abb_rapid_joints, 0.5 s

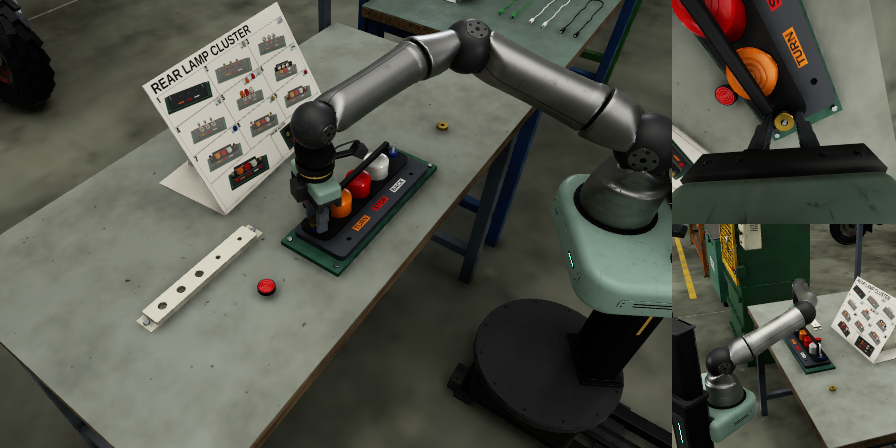R joints 26 72 79 76 -69 84 -166, 651 114 60, 0 0 -100, -55 83 0, 33. Torso joints 461. Base. Camera 566 834 810, 5 -69 -73, -100 -7 1
MoveAbsJ [26.2,71.5,79.1,76.3,-69.2,84.3,-166.2], vmax, fine, tool0;
g_MoveTo 32.8;
Set_torso [461.4];
Set_base [0.0,0.0,0.0];

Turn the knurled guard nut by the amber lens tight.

MoveAbsJ [25.4,67.9,73.9,76.6,-64.3,80.5,-118.2], vmax, fine, tool0;
g_MoveTo 16.8;
Set_base [-0.2,0.1,0.0];
